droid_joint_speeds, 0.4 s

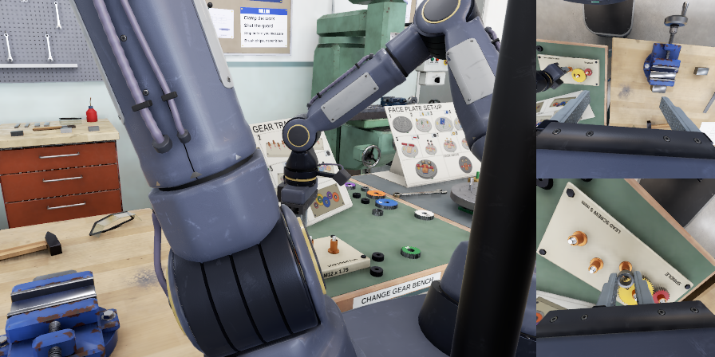R joints -4 44 17 101 -41 51 5, 456 -88 81, 0 0 -100, -68 73 0, 25. L joints -21 9 1 78 -19 100 20, 402 193 417, 0 0 -100, 0 100 0, 110. Torso joints 577. Base. Camera -228 328 449, 86 -43 -29, -45 -90 1

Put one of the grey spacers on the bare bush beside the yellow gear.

[0.00, 0.03, -0.02, 0.00, -0.02, -0.03, 0.01, 1.00, 0.00, 0.00, 0.00, 0.00, 0.00, 0.00, 0.00, 0.00, 0.000, 0.000, 0.000, 0.000]
